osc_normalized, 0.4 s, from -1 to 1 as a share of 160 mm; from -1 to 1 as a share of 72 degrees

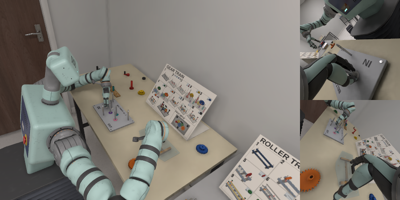R 435 -299 127, 0 0 -100, 57 82 0, 81, tips 13 -10 103, 18 89 104, 3 90 105. L 426 183 28, 1 -3 -100, 31 95 -3, 8, tips 12 -28 104, 20 -50 105, 6 -48 106. Base. Camera 58 -768 807, 49 65 -59, 82 -56 7

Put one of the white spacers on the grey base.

[0.000, 0.000, 0.000, 0.000, 0.000, 0.000, -1.00, 0.000, 0.000, 0.000, 0.000, 0.000, 0.000, 0.000, 0.000, 0.000, 0.000, 0.000, -0.014, 0.000, 0.000, 0.000, 0.62, -0.002, 0.040, 0.005, 0.001, -0.036, 0.004, 0.000, -0.039, 0.005, 0.000, 0.000, 0.000]
